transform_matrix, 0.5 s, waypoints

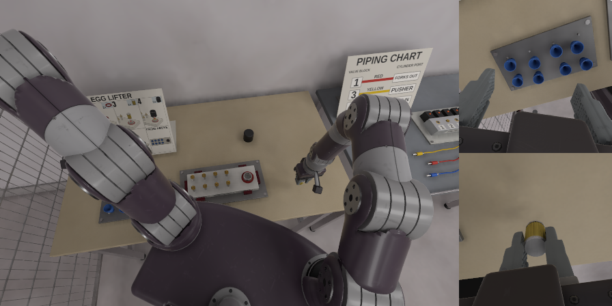R 422 -130 84, 1 0 -100, 52 -85 1, 25. L 173 528 258, 0 0 -100, 0 -100 0, 94. Base. Camera 4 25 893, 46 18 -87, 36 -93 0
right matrix: 0.852 0.523 0.010 0.422 0.523 -0.852 -0.004 -0.130 0.007 0.009 -1.000 0.084; gripper: 0.025
left matrix: 1.000 0.000 -0.002 0.173 0.000 -1.000 -0.001 0.528 -0.002 0.001 -1.000 0.258; gripper: 0.094
base: 0.000 0.000 0.000

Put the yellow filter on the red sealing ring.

right matrix: 0.848 0.531 0.002 0.385 0.531 -0.848 -0.002 0.027 0.001 0.002 -1.000 0.093; gripper: 0.020
left matrix: 1.000 0.000 -0.002 0.174 0.000 -1.000 -0.002 0.529 -0.002 0.002 -1.000 0.257
